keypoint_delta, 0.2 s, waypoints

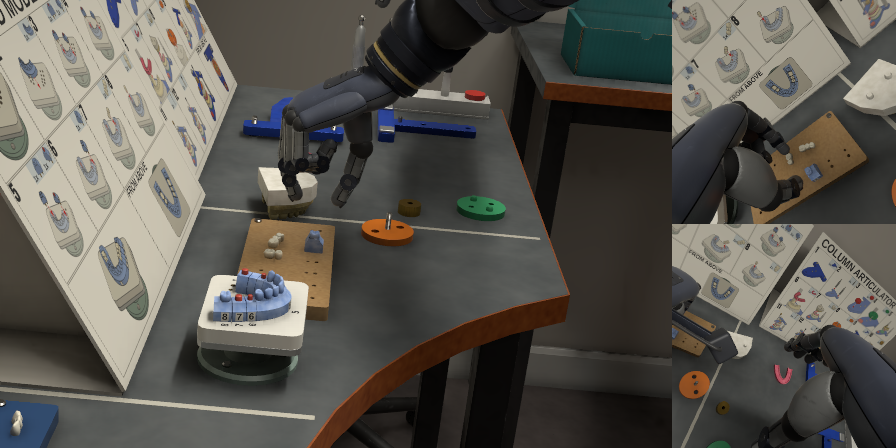R 129 230 1172, 0 100 0, -98 0 17, 96, tips 15 -12 123, 21 106 124, 4 106 125, -13 107 122, -28 104 102. L 17 392 1016, -2 100 -1, 100 2 -8, 15, tips 15 -26 125, 15 -68 126, 6 -43 74, -10 -40 66, -22 -39 60. Camera 472, 3 39 92, 100 -9 0

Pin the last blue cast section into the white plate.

R500500499 L502519503495499504503499501t500500500i500500500m500500500r500500499l500500500
